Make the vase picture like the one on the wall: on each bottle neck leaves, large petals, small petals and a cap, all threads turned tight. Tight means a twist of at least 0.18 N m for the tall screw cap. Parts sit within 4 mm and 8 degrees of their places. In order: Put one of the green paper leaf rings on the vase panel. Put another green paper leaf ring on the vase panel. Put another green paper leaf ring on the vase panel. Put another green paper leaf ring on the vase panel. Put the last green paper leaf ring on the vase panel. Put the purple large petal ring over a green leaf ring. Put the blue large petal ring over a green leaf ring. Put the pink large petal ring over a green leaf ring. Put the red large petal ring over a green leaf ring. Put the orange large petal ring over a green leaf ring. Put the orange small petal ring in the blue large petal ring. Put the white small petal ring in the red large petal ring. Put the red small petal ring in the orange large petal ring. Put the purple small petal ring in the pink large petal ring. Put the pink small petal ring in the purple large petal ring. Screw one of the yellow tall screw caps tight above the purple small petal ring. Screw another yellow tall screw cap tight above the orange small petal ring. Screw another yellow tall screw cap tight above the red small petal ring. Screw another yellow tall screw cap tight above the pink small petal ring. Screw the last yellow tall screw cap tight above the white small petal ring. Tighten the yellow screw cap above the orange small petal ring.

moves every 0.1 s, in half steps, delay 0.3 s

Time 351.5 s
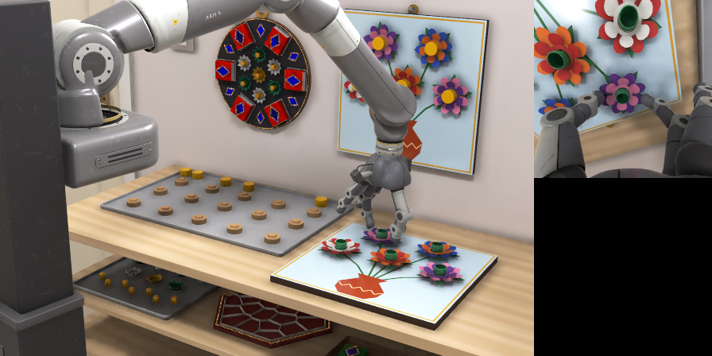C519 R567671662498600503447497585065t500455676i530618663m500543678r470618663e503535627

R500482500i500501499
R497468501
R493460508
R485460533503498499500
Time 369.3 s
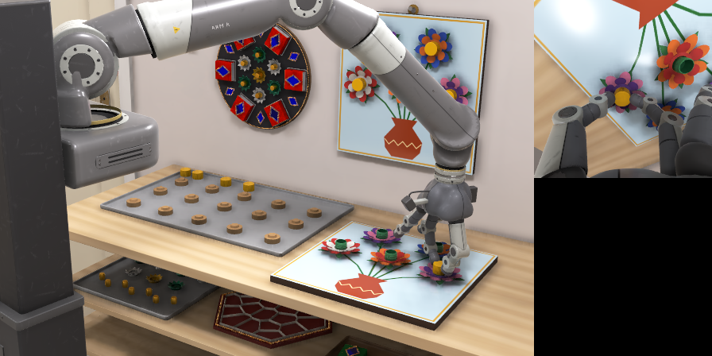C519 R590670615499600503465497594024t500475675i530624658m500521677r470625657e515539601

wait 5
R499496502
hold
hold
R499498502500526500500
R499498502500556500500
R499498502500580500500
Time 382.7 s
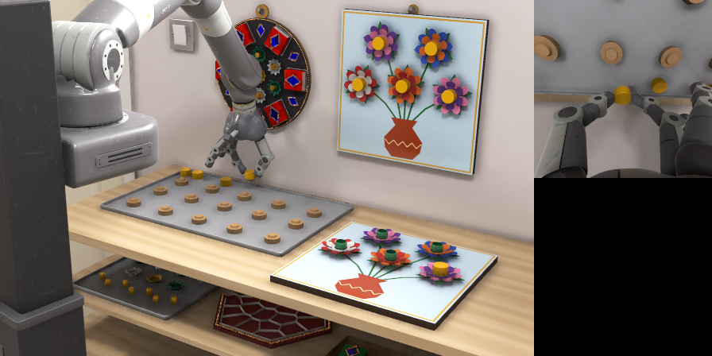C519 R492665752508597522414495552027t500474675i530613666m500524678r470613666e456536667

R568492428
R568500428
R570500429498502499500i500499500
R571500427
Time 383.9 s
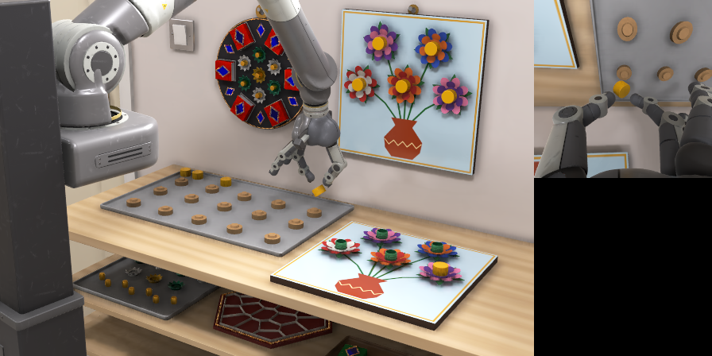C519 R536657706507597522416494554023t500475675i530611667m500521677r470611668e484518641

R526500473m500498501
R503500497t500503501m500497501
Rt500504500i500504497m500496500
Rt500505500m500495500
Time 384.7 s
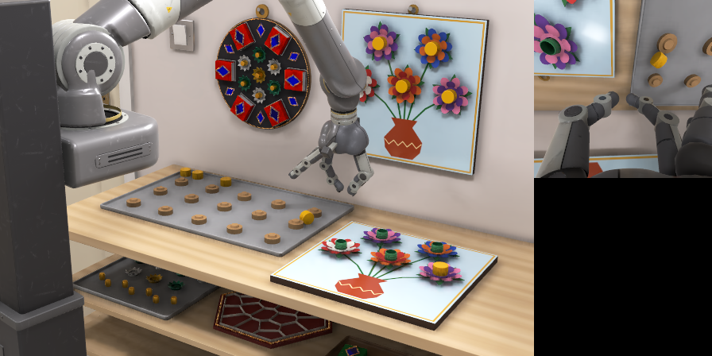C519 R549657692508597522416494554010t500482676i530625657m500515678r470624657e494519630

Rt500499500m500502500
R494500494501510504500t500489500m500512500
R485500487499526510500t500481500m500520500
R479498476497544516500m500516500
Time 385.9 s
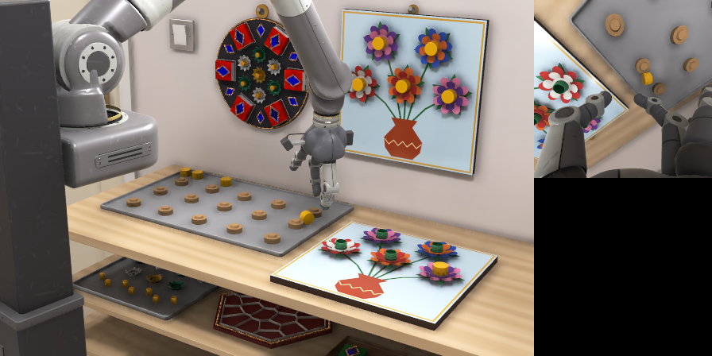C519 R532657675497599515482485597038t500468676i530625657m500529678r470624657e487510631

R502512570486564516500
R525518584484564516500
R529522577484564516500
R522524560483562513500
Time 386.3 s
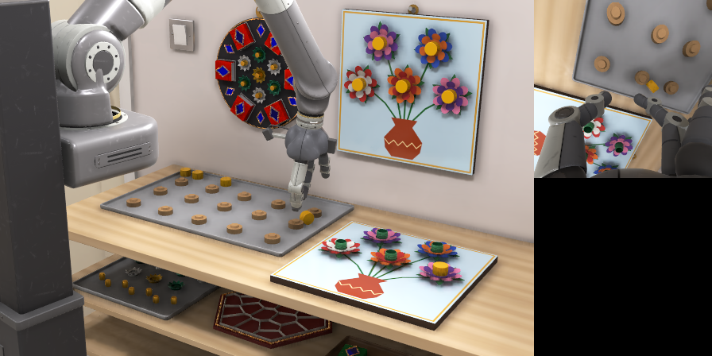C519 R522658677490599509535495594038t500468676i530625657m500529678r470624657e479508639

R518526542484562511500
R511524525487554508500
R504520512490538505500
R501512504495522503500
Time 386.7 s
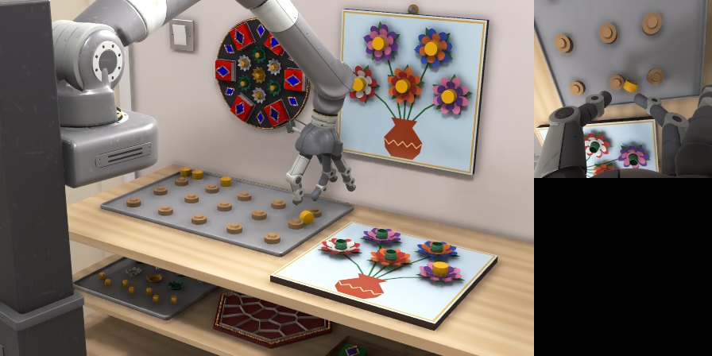C519 R527663692482598503575512565038t500468676i530625657m500529678r470624657e476526653

hold
hold
hold
hold
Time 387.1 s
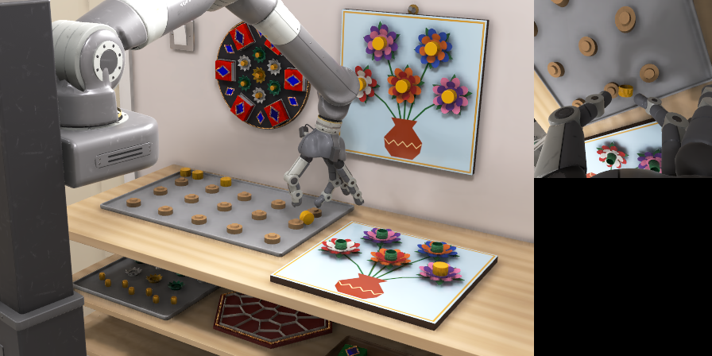C519 R528667695478598501588519543038t500468676i530625657m500529678r470624657e476536657

R501500498
hold
R503500499
hold
hold
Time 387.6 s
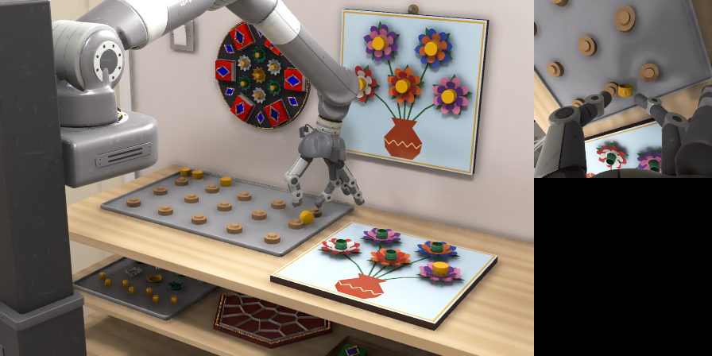C519 R528667694478598501588519543038t500468676i530625657m500529678r470624657e476536656

R498508499
R498514499
R500520500
R501520503500498500500
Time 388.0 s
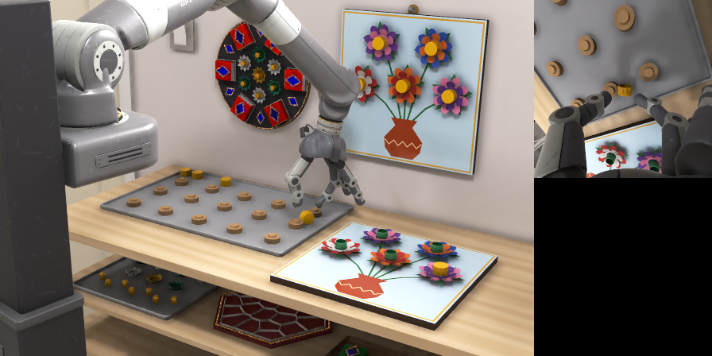C519 R528667694479598501588519543038t500468676i530625657m500529678r470624657e477536656

R499520502
R498520499
R500516500
R499510502
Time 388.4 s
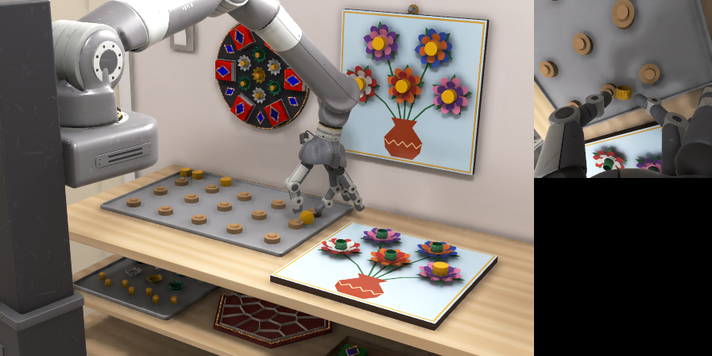C519 R528671695478598501588519544038t500468676i530625657m500529678r470624657e477539657

R499506502498498499500
hold
R500502500500500500500
hold
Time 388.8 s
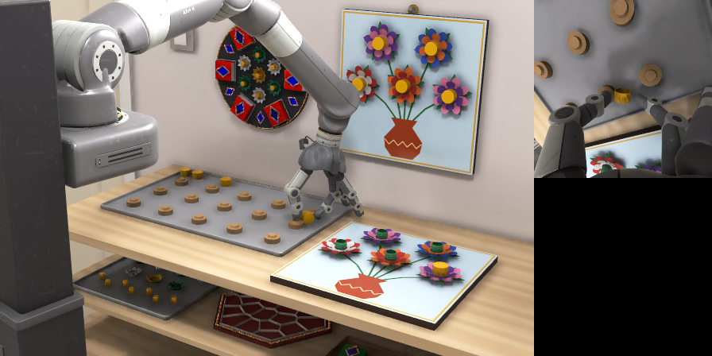C519 R528674695478598501588519544038t500468676i530625657m500529678r470624657e478542657

hold
hold
R500498500494498498500t500504500m500496500
R499498502491498497500t500505500m500495500
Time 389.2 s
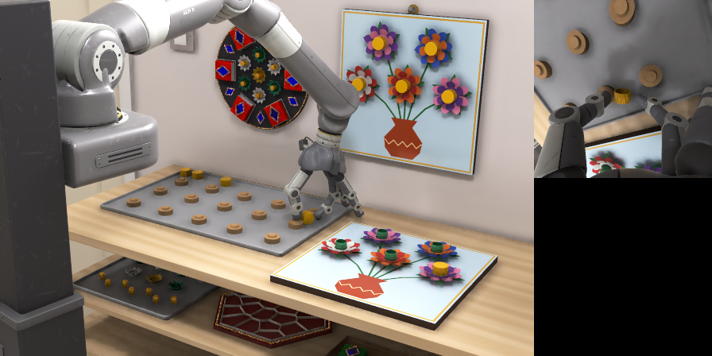C519 R528675695478598500587519545038t500468676i530625657m500529678r470624657e478543657

R499498504492498497500t500505500
Rt500505500m500495500
R501500498t500505500m500495500
Rt500505500m500495500
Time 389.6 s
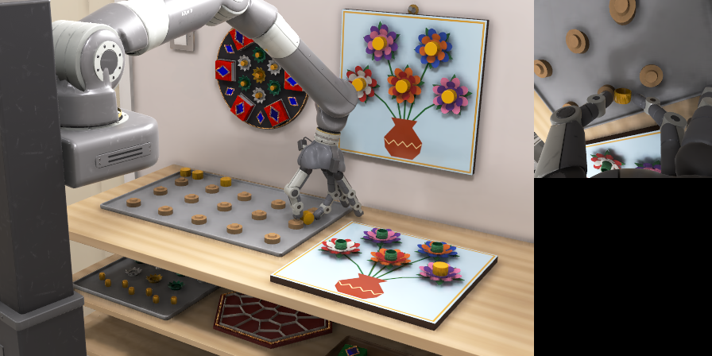C519 R528674695480598496587520545031t500472676i530625657m500526678r470624657e477544658

Rt500501500m500499500
Rt500502499i500497503m500496498r500497503
Ri500494505r500494505
Rt500504499i500494505m500494499r500493506
Ri500495504m500495499r500492506
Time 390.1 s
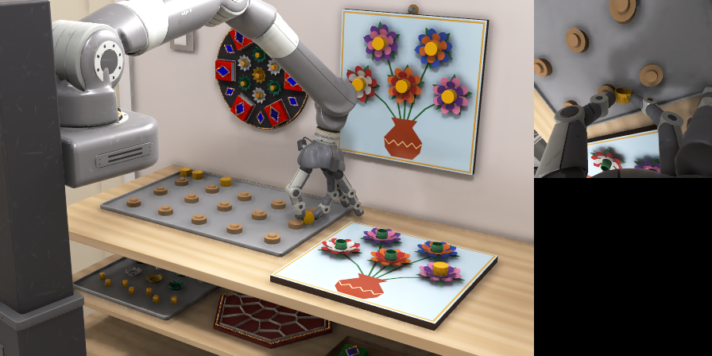C519 R528674695480598495587520545024t500475676i530625657m500522678r470624657e476544659

R497502501i500495504r500492506
Ri500495504
hold
R500502500
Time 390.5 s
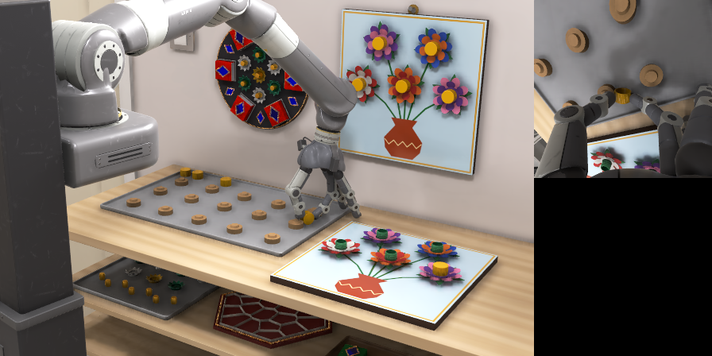C519 R528674695480598495587520545023t500476676i530619662m500522678r470617663e476544659

hold
hold
R504500501
R507498504r500499501
R509498505
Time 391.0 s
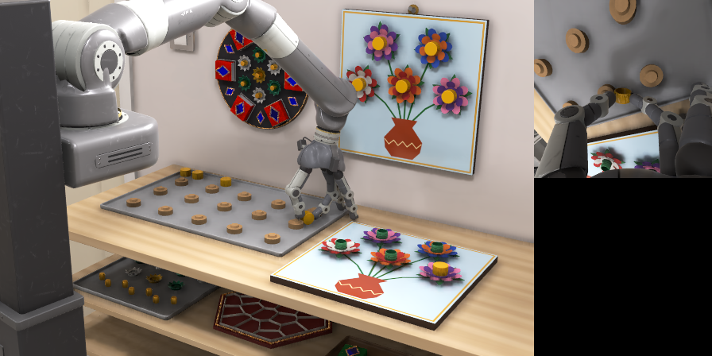C519 R528674695480598495587520545023t500476676i530614666m500522678r470612667e476544659

R509496503
R511494504
R511494506
R507494504t500503499
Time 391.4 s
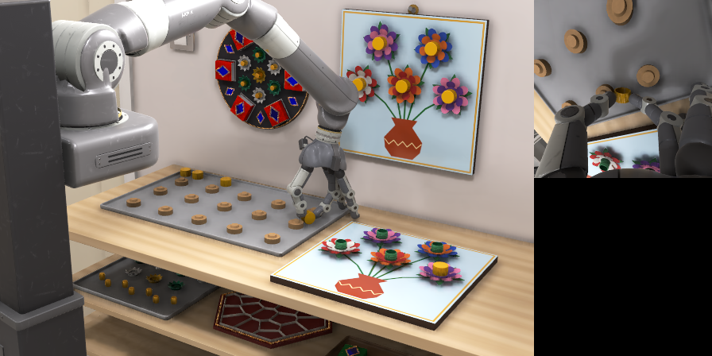C519 R529674696480598495587520545021t500476676i530614666m500520678r470611667e477545659

R504496501
Rm500498500
R502498501
Rt500501500
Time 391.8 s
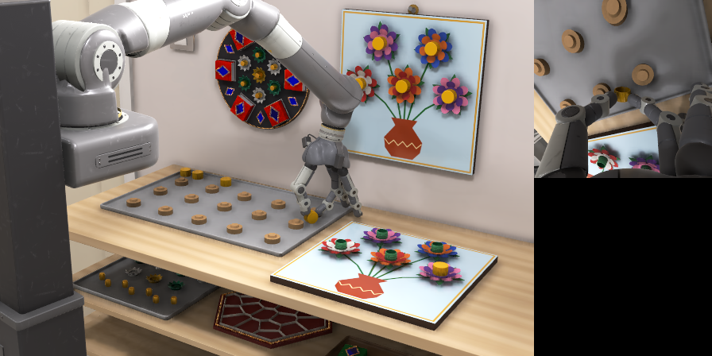C519 R531673697480598495587520545017t500478675i530614666m500518677r470611668e478546658

Rm500498500
Rt500502500
Rt500494501i500510491m500508501r500513490
Rt500488501m500513501
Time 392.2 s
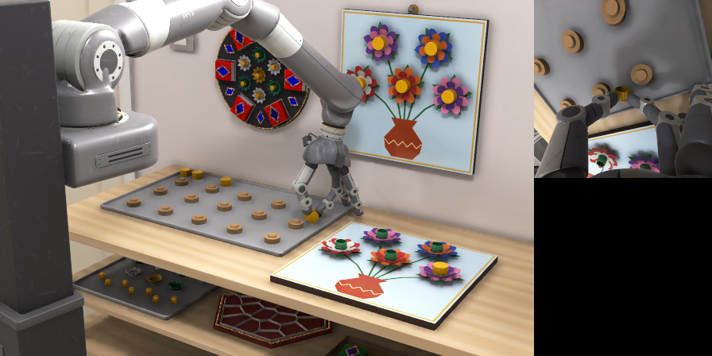C519 R531672697480598495587520545013t500480675i530614666m500516677r470611668e478546658

Ri500509492m500512501r500510491
Rt500493500r500504496
Rr500503497
Rr500503497
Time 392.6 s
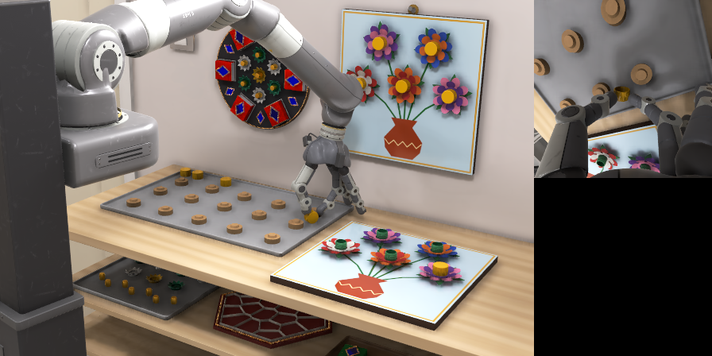C519 R531672697480598495587520545023t500476676i530620660m500522678r470620661e478546658

hold
R498502499508500490500r500503497
R496504499513500479500r500503497e465450511
R492504497513500475500
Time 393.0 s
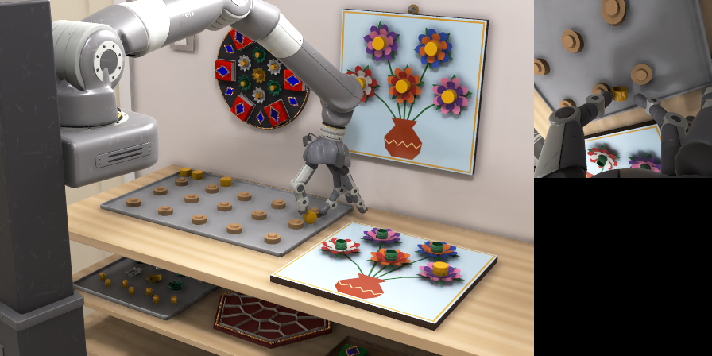C519 R531672697480598495587520545036t500469676i530624657m500529678r470621660e478546658

R494504498512500477500r500503497
R502502501507500485500r500503497
R508500501r500503497
R511500506500500500500r500503497
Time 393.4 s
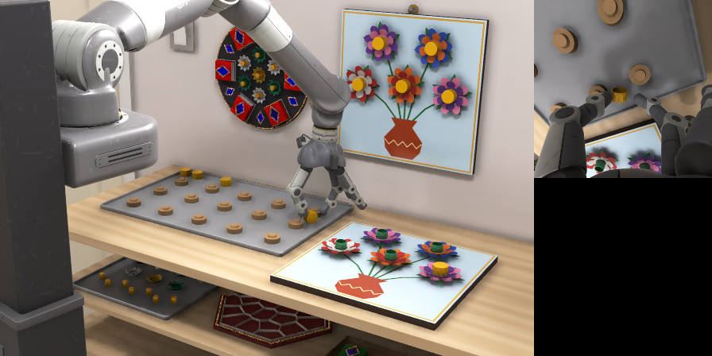C519 R531673697492600502589506546037t500469676i530624657m500529678r470619662e472538660

R511500506r500503497
R511500506r500504496
R509500505
R507498504r500506495
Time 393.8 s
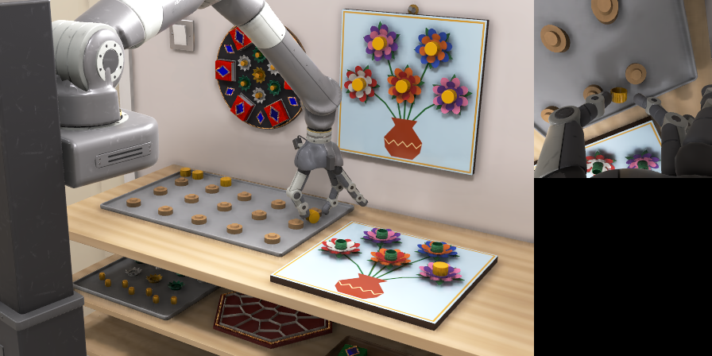C519 R532673697499600506589499546037t500469676i530624657m500529678r470617664e471536660

R508498503
hold
R504500501r500505496
Rr500505496
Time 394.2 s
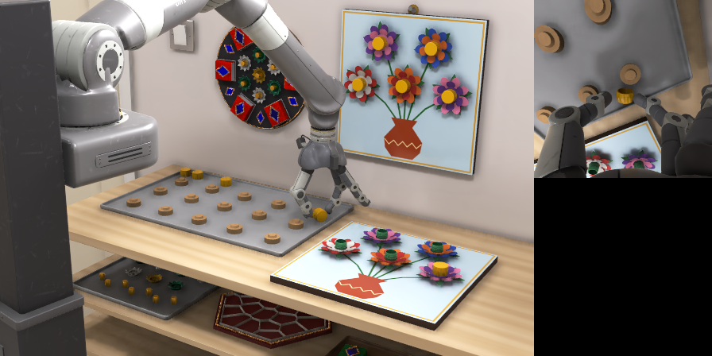C519 R534673698498600505589499546037t500469676i530624657m500529678r470616665e472537660

Rr500505496
Rr500504496
hold
hold
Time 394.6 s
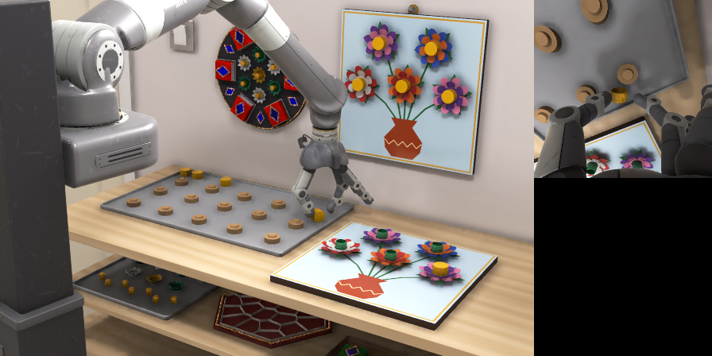C519 R535673699499600506589499546037t500469676i530624657m500529678r470620661e472538660

hold
hold
R500498500
hold
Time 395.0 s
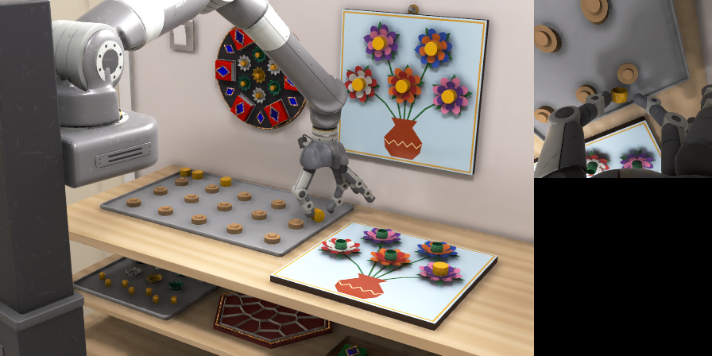C519 R535673699499600506589499546037t500469676i530624657m500529678r470624657e472538660

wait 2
R498500493509500503500
R496500488518500508500
R496500486526500511500
R497504489532502513500
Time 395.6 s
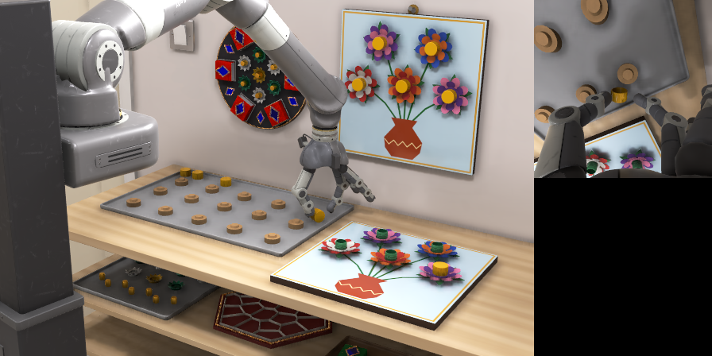C519 R535673699499600506589499546037t500469676i530624657m500529678r470624657e472538660

R501506492535502514500
R502508494535502514500
R502510494535502514500
R502510494535502514500
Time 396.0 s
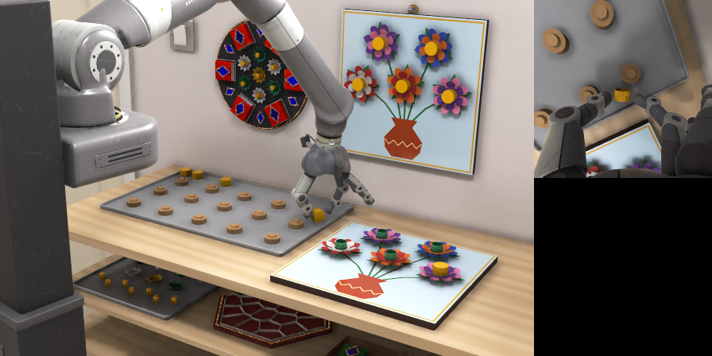C519 R534674697492597524589497545037t500469676i530624657m500529678r470624657e483532649

R504508495532502513500
R503508497526502511500
R501506498518502508500
R499504497513502506500
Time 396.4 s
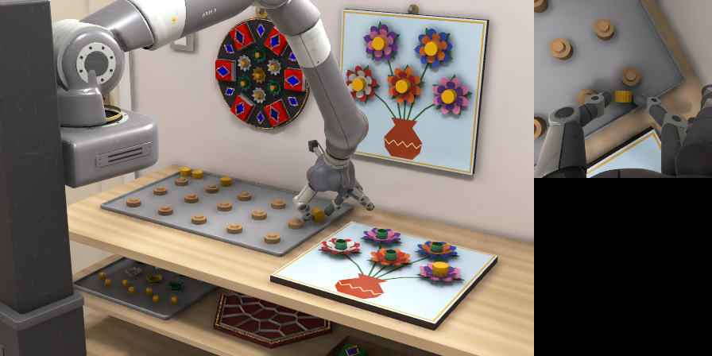C519 R534675696483586548590494543037t500469676i530624657m500529678r470624657e501534631

hold
hold
hold
hold
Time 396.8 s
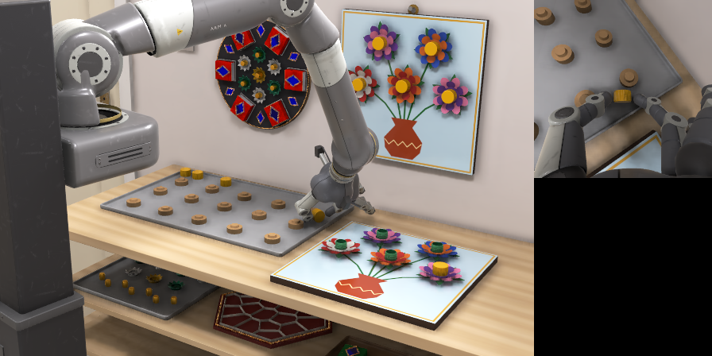C519 R534676696479577560591494541037t500469676i530624657m500529678r470624657e508540621

R499500502t500504500m500495500
Rt500505500m500494500
hold
Rt500505500m500494500
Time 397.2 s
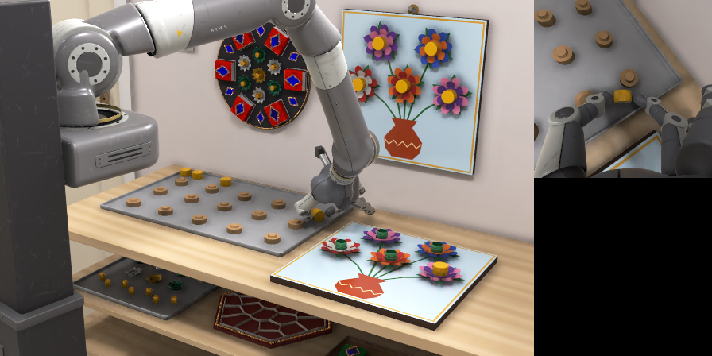C519 R534676696478577561591494541037t500469676i530624657m500529678r470624657e509540620

R500494500t500501500m500497499
R500486500t500503499i500498502m500493498r500497503
R498474499t500504499i500495505m500492497r500493506
R494466494t500506498i500492506m500491497r500493506
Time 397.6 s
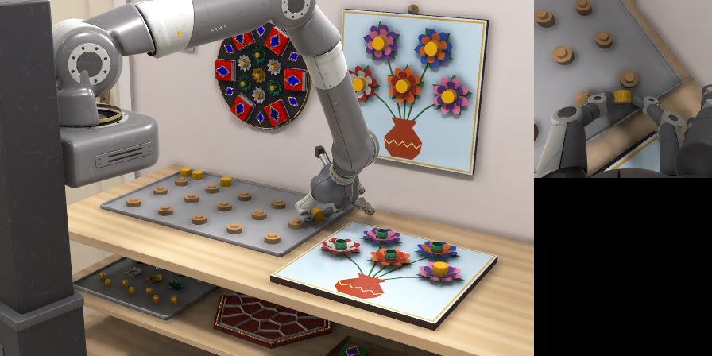C519 R534677696478577561591494541028t500473676i530624657m500524679r470624657e508540620

R479466480493496496500i500492506r500492506
R463474465482492490500i500492506m500492498r500492506
R452480461473490485500i500492505r500492506
R448488459468488483500i500492505r500492505e432432559
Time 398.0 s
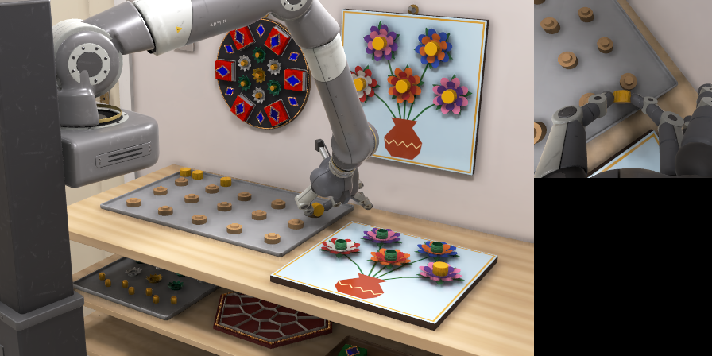C519 R534671696478577561591494541026t500473676i530620661m500523678r470619662e507535620

R448492461466486480500i500492505r500492505
R447494463465484480500
R444494465465486478500i500494503r500494503
R444496471466486476500i500494503
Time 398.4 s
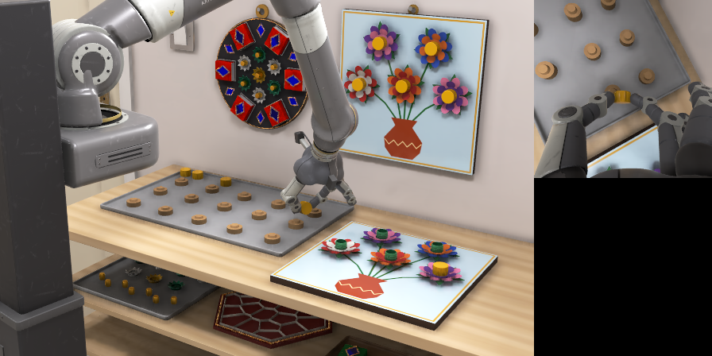C519 R524667687483588545587492548025t500474676i530609668m500522678r470610669e497520626

R451498490468486477500e396482577
R458500511471488480500e394498576
R472502527475490479500e387516580
R489502545475490479500e384536581
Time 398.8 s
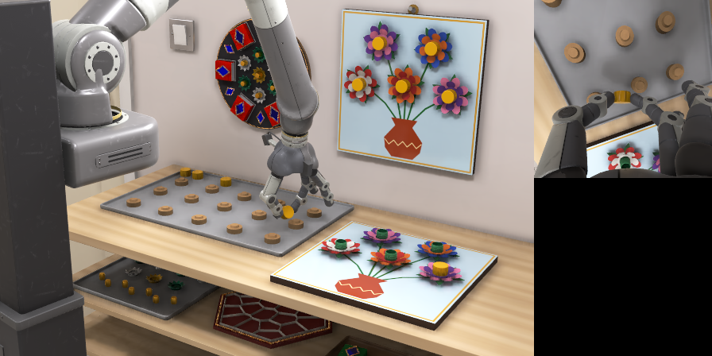C519 R513666678495598521580491559025t500474676i530602672m500522678r470602673e478510641

R502500556474488477500e390552577
R511504563473486474500e390566571
R513506568472486472500e389586568
R514508570472486470500e391602561
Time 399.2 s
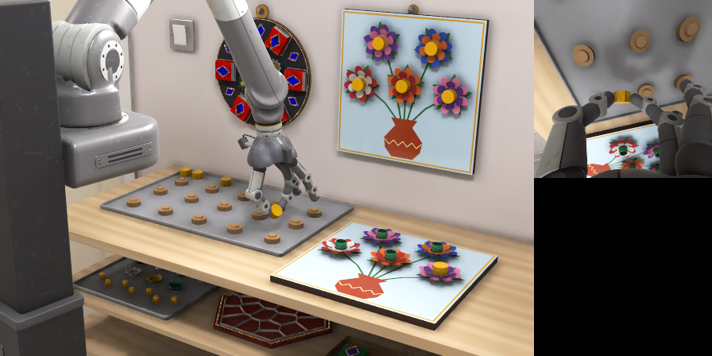C519 R507666683509600502574492567025t500474676i530600673m500522678r470601673e456513657

R517510569473486468500
R514514558473486466500r500499501
R509516547475486466500
R504516533482488473500
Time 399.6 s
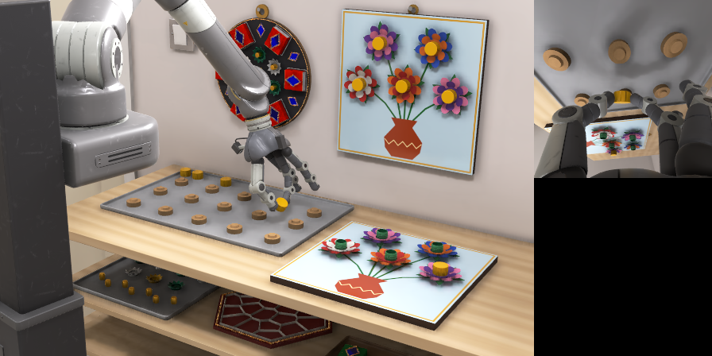C519 R510667697529594484565493576025t500474676i530600673m500522678r470601673e433530671

R502516520487490481500
R502520507493494489500t500504499m500494498
R502524501t500503500i500504499m500496499r500503498
R501522498i500506497r500506496
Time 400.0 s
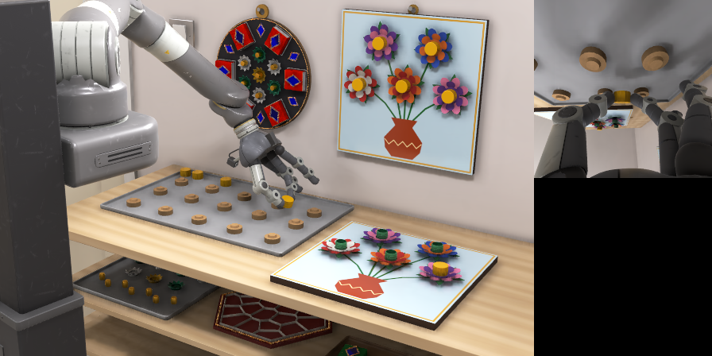C519 R513670707551581471556493582025t500474676i530600673m500522678r470600674e419553676

R500518500t500503499i500507496r500507496
R500514500i500505497r500506496
R500510500
Ri500503498r500503498
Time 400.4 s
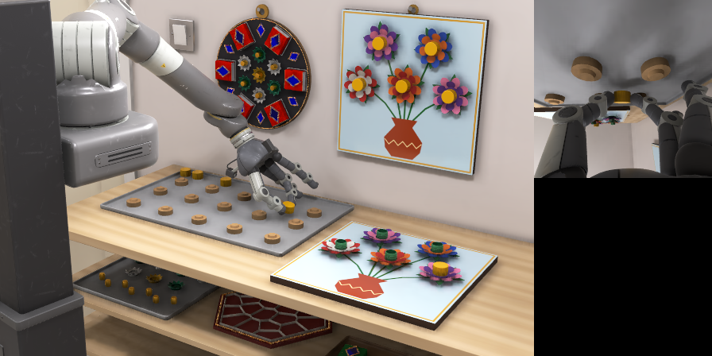C519 R513675708556578470554494584026t500473676i530604672m500522678r470603672e417560676

hold
hold
Rt500502499m500497499
Rt500501500i500499501m500499500r500499500
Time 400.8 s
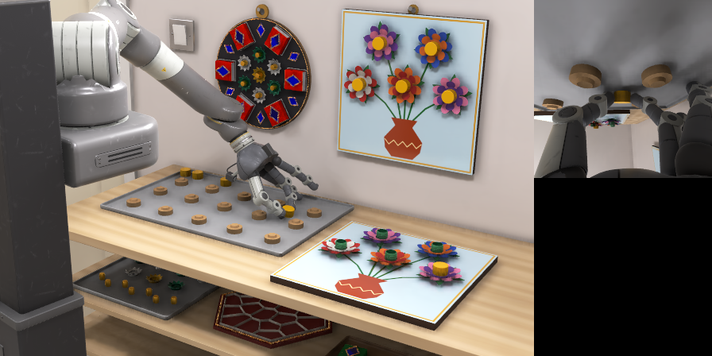C519 R513677708556578470554494584026t500474676i530609669m500522678r470609668e417562676

Rt500499500m500501500
Rt500497500m500503500
Rt500496500m500504500
Rt500493500i500503498m500508500r500504498
Rt500495500i500509493r500508495
Ri500512491r500509494
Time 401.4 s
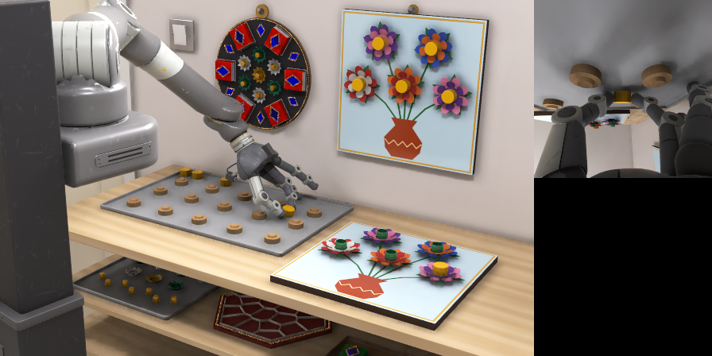C519 R513677708556578470554493584030t500472676i530609669m500525679r470608668e417562676

Ri500511492r500509493
Rt500499500i500507494m500500499r500508494
R501498498
R501494498i500501499r500504497
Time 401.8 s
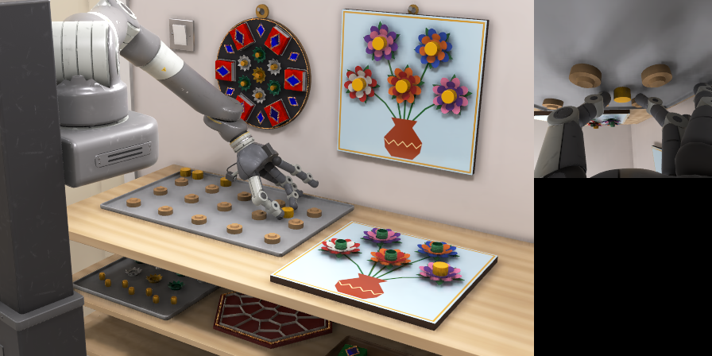C519 R513677708556578470554493584042t500467676i530619662m500532679r470617663e417562677

R500488500i500503497
R500480500i500503497
R497474495i500505496
R491470489i500503497
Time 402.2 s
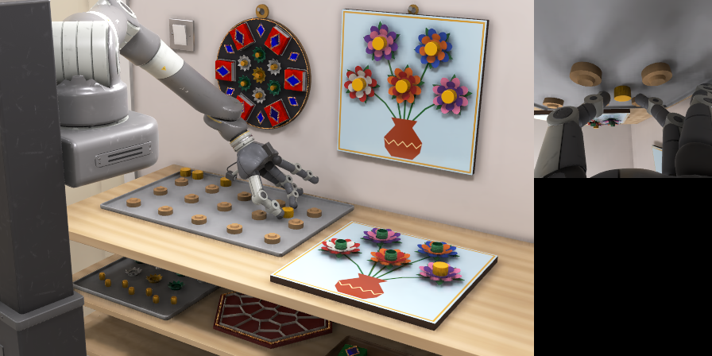C519 R513676708556578471554493584042t500466676i530620661m500531678r470624657e417561676

R482472473499496504500
R471478454496490511500i500505496
R465484440493482521500i500505496
R463486435490472528500
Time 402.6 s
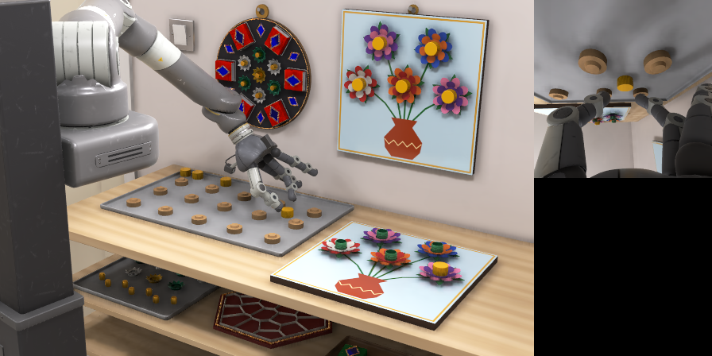C519 R512670706556578471553494584042t500466676i530620661m500531678r470625657e415556676

R463490435490464535500i500503497
R465492435490458537500
R475494454492456535500
R499496491495454534500
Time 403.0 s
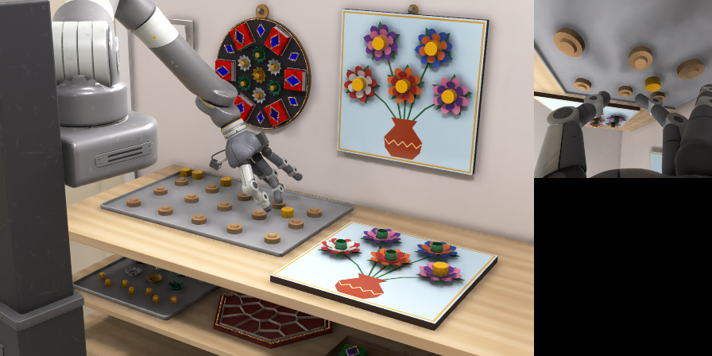C519 R504667693546585476537506593042t500466676i530624658m500531678r470625657e415538673

R523498527497450533500
R542498550498448531500
R548498558500448532500
R549498561504448531500
